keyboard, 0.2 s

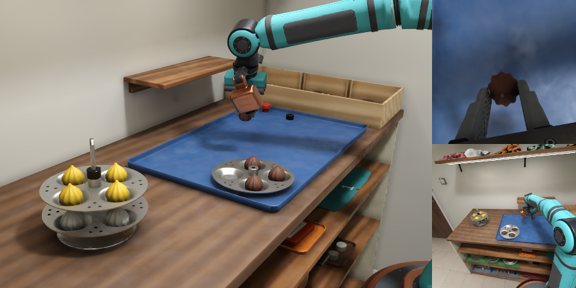R 97 400 1326, 6 97 24, 97 0 -25, 33. Camera 492, 1 35 94, 100 -3 0

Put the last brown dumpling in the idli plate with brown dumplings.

> a9 s47 e5 x1
